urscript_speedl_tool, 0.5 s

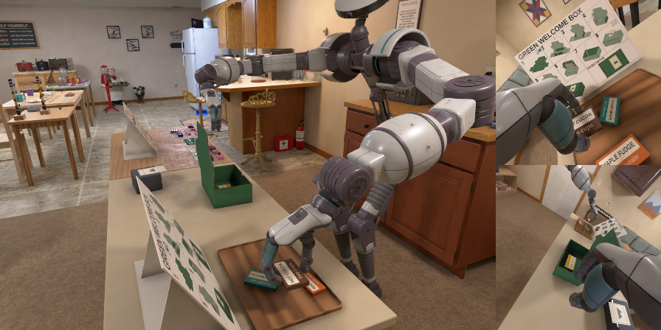R -158 348 1487, 0 100 0, 22 0 -97, 34, tips 22 31 153, 29 86 154, 6 86 155. L 80 493 624, -3 100 -2, 94 3 34, 54, tips 21 -15 153, 30 -89 154, 6 -89 154. Base. Camera 586, -1 35 94, 100 2 0

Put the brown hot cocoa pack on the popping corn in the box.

speedl(in_tool([0.000, 0.000, 0.000, 0.00, 0.00, 0.00]), a=5) # right
rq_move(183) # right
set_thumb([0.000, 0.000, 0.000]) # right
set_index([0.000, 0.000, 0.000]) # right
set_middle([0.000, 0.000, 0.000]) # right
speedl(in_tool([0.201, 0.028, -0.063, 0.00, 0.00, 0.00]), a=5) # left
rq_move(172) # left
set_thumb([0.000, 0.000, 0.000]) # left
set_index([0.000, 0.000, 0.000]) # left
set_middle([0.000, 0.000, 0.000]) # left
set_base([0.000, 0.000, 0.000])
